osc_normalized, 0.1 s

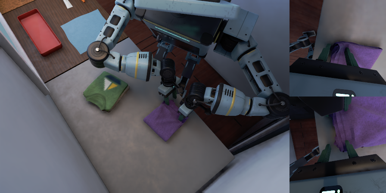R 346 110 806, 18 30 -94, 95 -30 8, 46. L 392 205 802, 14 -2 -99, 94 -30 14, 46. Base. Camera 833 185 1827, -39 -18 -90, -47 88 2

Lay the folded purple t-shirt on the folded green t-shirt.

[-0.004, 0.001, 0.000, 0.000, 0.000, 0.000, 0.16, 0.000, 0.000, 0.000, 0.000, 0.000, 0.000, 0.16, 0.000, 0.000, 0.000]
